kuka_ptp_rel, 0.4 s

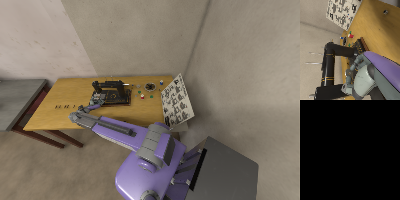R joints -11 70 175 -76 -93 -127, 686 -111 950, 56 -82 14, -65 -54 -53, 3, tips 18 31 104, 18 65 105, 7 32 70, -8 29 64, -17 31 56. Torso joints 697. Base. Head -55 53. Camera -1 111 1669, 34 -49 -80, -82 -57 0

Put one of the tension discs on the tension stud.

PTP_REL {A1 0.80, A2 0.91, A3 29.8, A4 -0.39, A5 -1.50, A6 -10.77}
GRIP(0.0)
